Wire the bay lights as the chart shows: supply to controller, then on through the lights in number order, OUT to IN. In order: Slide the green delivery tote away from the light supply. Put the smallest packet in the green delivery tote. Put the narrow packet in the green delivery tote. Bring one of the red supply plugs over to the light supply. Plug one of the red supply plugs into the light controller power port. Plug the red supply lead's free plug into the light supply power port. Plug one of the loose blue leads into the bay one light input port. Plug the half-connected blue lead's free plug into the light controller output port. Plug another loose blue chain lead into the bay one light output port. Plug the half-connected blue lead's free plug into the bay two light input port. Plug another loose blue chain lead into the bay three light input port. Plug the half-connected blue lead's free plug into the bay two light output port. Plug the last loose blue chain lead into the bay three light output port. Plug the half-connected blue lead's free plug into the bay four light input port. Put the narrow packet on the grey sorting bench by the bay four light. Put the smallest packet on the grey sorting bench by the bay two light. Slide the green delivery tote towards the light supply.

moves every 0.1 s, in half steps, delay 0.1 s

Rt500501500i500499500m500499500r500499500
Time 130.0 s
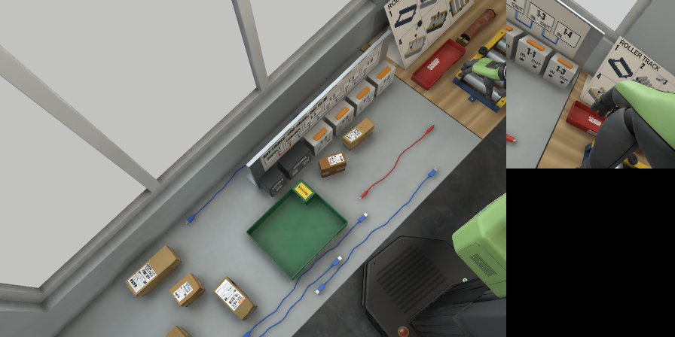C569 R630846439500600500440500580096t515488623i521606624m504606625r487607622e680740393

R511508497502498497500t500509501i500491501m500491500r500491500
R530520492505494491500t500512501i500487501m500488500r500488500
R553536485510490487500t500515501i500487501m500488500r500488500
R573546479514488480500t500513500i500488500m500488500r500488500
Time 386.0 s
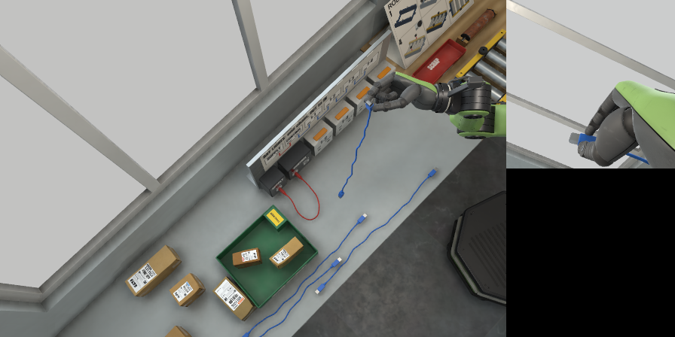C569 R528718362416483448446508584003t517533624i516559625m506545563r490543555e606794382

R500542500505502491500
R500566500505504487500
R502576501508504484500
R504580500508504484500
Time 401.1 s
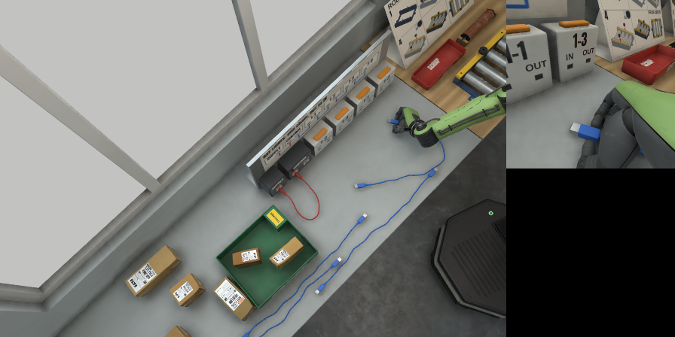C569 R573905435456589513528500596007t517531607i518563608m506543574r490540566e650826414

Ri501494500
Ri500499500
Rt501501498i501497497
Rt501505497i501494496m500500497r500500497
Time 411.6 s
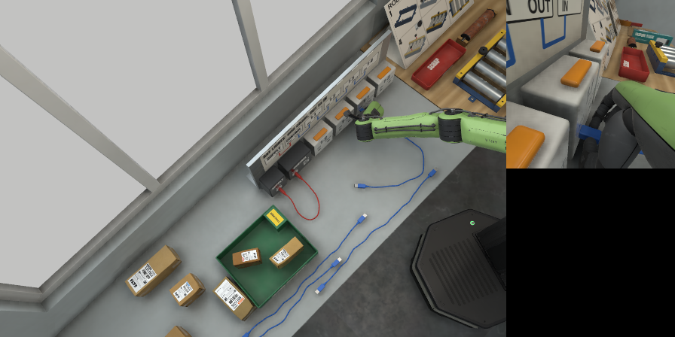C569 R544898445475591534574495567007t517531606i518561609m507545562r490543555e602827393

Ri499507499m500499505r500498504
Ri499505499m500498507r500497506
Rm500498507r500498508
Rm500500506
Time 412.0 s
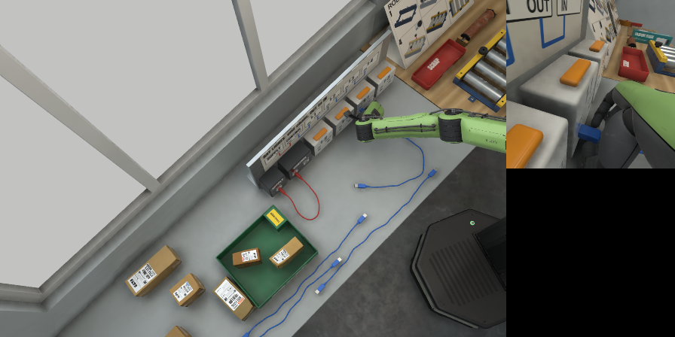C569 R544898445475591534574495567013t517527606i517567608m507543568r490541560e602827393

Rm500500505r500500504
hold
R500498500i500499500
R500486500504500500500
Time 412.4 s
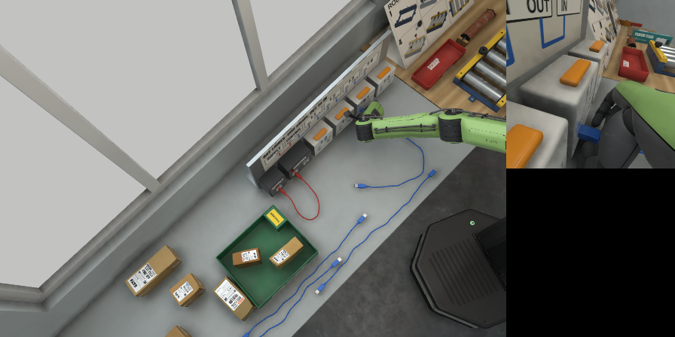C569 R544898445475591534574495567013t517527606i517567608m507543574r490540565e602827393

R501472498506500501500
R506460494511500502500
R513454487512500503500
R523450477515494502500
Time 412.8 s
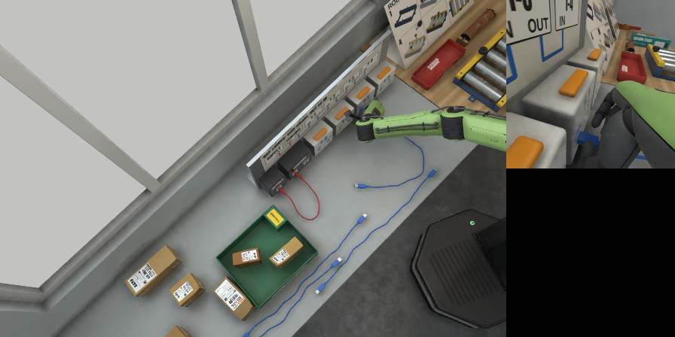C569 R544892444474588539574493567013t517527606i517566608m507543574r490540566e607826397

R537454466514488499500
R555472451511484497500
R567486442507484497500
R570498442502486497500
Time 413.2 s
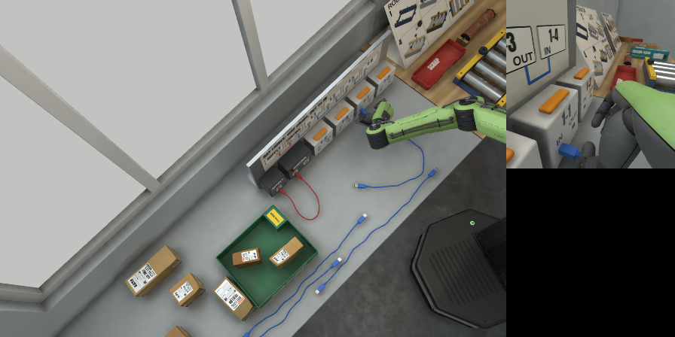C569 R553884436470585544568486572013t517527606i517566608m507543574r490540566e621825405

R563500449499488497500
R549504461499492497500
R533502476498494499500
R517504487
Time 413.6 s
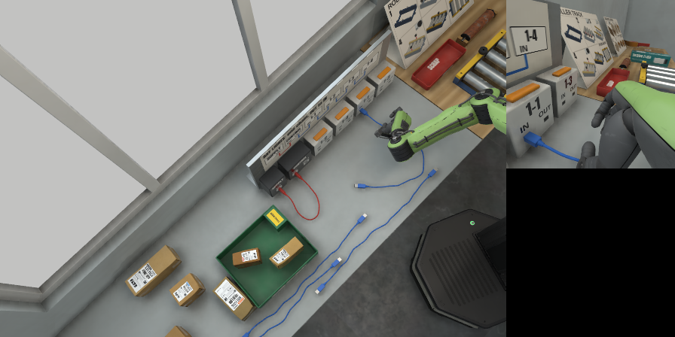C569 R564884427468585542562485577013t517527606i517566608m507543574r490540566e630825408

R506502494
hold
hold
hold
hold
